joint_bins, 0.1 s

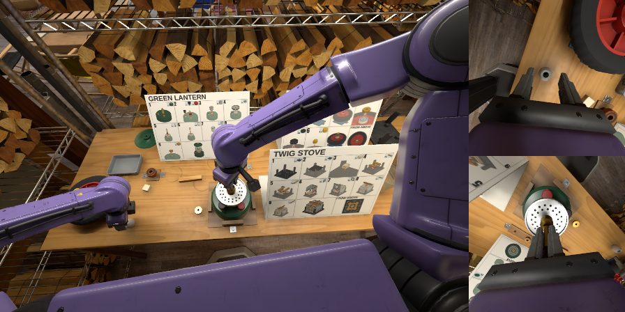R joints 133 13 49 122 -45 -56 53, 356 -34 192, 1 1 -100, -69 72 0, 11. L joints 110 75 37 132 -89 -97 8, 327 358 72, -5 34 -94, 99 12 0, 50. Torso joints 831. Base. Camera 119 -11 714, 54 -8 -84, -15 -99 0

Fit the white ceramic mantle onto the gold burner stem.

136 120 122 128 138 137 161 1 128 128 128 128 128 128 128 135 128 128 128 128
